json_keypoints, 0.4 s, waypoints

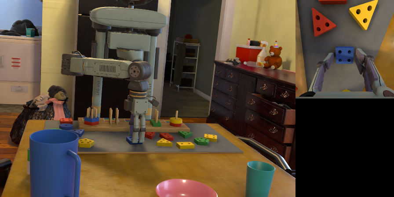R 732 -23 35, 0 0 -100, 98 20 0, 63. Base. Camera 2036 -239 451, -96 19 -20, 17 98 8
{"arm": {"points": [731.9, -23.6, 155.2, 691.1, -31.5, 35.2, 772.2, -15.1, 35.1]}, "base": [0.0, 0.0, 0.000]}

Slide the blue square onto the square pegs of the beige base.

{"arm": {"points": [732.1, -23.2, 149.2, 695.4, -30.2, 29.3, 768.0, -16.4, 29.0]}, "base": [-0.4, 0.2, 0.000]}
